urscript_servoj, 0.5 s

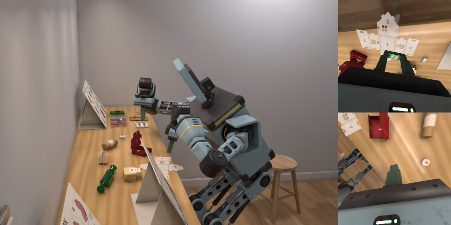R joints 114 53 -39 118 -78 116 9, 447 -261 164, 14 21 -97, 83 -55 0, 0. L joints 116 41 -50 125 -84 110 -130, 437 162 126, 16 -19 -97, 52 85 -8, 34. Torso joints 268. Base. Camera 1066 1680 789, -36 -89 -28, -93 37 3
servoj([1.9860, 0.9239, -0.6778, 2.0589, -1.3563, 2.0201, 0.1599]) # right
rq_move(255) # right
servoj([2.0259, 0.7207, -0.8681, 2.1736, -1.4727, 1.9181, -2.2643]) # left
rq_move(176) # left
set_torso([0.268])
set_base([0.000, 0.000, 0.0000])

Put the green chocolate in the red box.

servoj([1.9818, 0.9255, -0.6779, 2.0613, -1.3577, 2.0171, 0.1589]) # right
servoj([2.1683, 0.3095, -1.2244, 1.8748, -1.6532, 1.7060, -2.3390]) # left
rq_move(184) # left
set_torso([0.269])
